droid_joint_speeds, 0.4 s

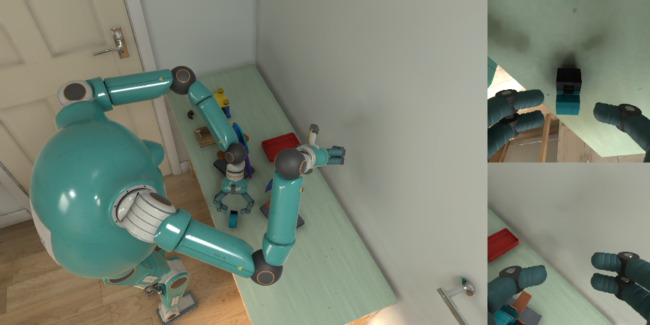R joints 50 54 17 118 58 -98 85, 545 -336 405, 79 20 -58, 42 -86 28, 41, tips 0 -29 129, 12 29 130, -12 29 131. L joints 105 12 -105 81 -59 42 29, 325 -178 48, -30 -33 -89, 73 -68 1, 46, tips 0 32 130, 12 -31 131, -12 -31 131. Torso joints 458. Base. Camera -30 -747 1249, 34 49 -80, 81 -59 -1

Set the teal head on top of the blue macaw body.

[0.00, 0.00, 0.00, 0.00, 0.00, 0.00, 0.00, 0.67, 0.000, 0.000, 0.000, 0.000, 0.000, 0.000, 0.000, 0.000, 0.000, -0.02, -0.02, -0.01, -0.02, -0.01, -0.01, 0.00, 0.63, 0.000, 0.000, 0.000, 0.000, 0.000, 0.000, 0.000, 0.000, 0.000, 0.000, 0.000, 0.000, 0.000]
